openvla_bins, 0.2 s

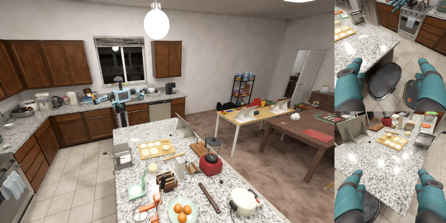R -732 -52 2080, 65 72 -24, -62 32 -72, 112, tips 19 -66 131, 19 66 131, -19 66 131, -19 -66 131. L -488 -217 2449, -38 82 -43, -88 -18 44, 112, tips 19 66 131, 19 -66 131, -19 -66 131, -19 66 131. Base. Camera 1127, -2 -92 -40

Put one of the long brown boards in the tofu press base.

128 128 128 128 128 128 255 128 128 128 128 128 128 128 128 128 128 128 128 128 128 128 128 128 128 255 128 128 128 128 128 128 128 128 128 128 128 128 128 100 135
